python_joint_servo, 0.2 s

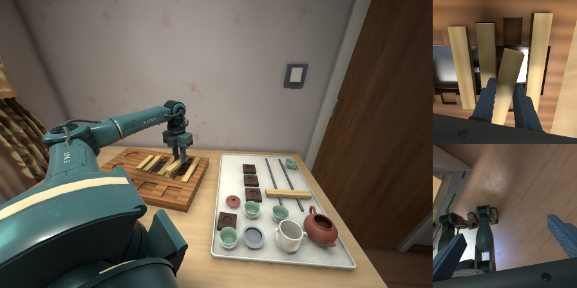R joints -4 122 30 109 -51 100 -148, 336 -344 1115, 0 0 -100, 0 -100 0, 110. L joints 109 94 -106 86 -91 95 16, 339 596 888, -3 -2 -100, 40 -92 0, 23. Torso joints 313. Base. Head 50 29. Camera 88 69 1268, 57 67 -48, 76 -65 0
right.servo_j([-0.069, 2.126, 0.524, 1.901, -0.895, 1.745, -2.579])
right.gripper.move(0.110)
left.servo_j([1.901, 1.635, -1.853, 1.499, -1.581, 1.650, 0.275])
left.gripper.move(0.023)
torso.move(0.313)
base.move(0.000, 0.000, 0.000)
head.move(0.864, 0.500)

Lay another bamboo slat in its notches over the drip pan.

right.servo_j([-0.069, 2.128, 0.525, 1.898, -0.894, 1.747, -2.580])
left.servo_j([1.901, 1.668, -1.841, 1.364, -1.609, 1.660, 0.235])
left.gripper.move(0.013)
torso.move(0.312)
head.move(0.866, 0.500)
